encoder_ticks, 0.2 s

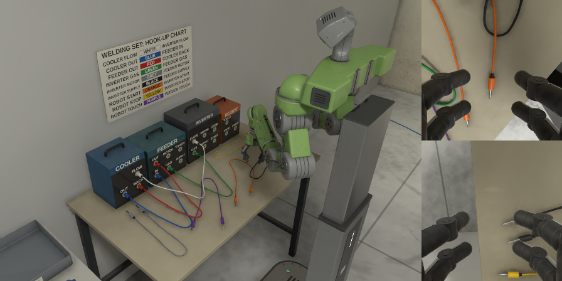R joints 39 -16 73 52 128 138 -1, 405 -461 169, 0 0 -100, 0 100 0, 44, tips 18 -30 147, 18 30 146, -18 30 146, -18 -30 146. L joints -36 -33 82 56 50 -135 117, 375 -19 161, 0 0 -100, -86 -51 0, 44, tips 19 30 146, 18 -30 146, -18 -30 146, -18 30 146. Torso joints 841. Base. Camera -481 1263 1227, 56 -63 -53, -74 -67 1
2494,1862,2874,2637,3502,3615,2034,44,18,-30,147,18,30,146,-18,30,146,-18,-30,146,1635,1675,2985,2690,2618,516,3383,44,19,30,146,18,-30,146,-18,-30,146,-18,30,146,841,0,0,2048

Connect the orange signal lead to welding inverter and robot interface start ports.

2494,1861,2875,2638,3502,3615,2034,44,18,-31,147,18,30,146,-18,30,146,-18,-31,147,1636,1700,2901,2699,2561,603,3324,44,19,31,146,18,-30,146,-18,-31,147,-18,30,146,841,0,0,2048
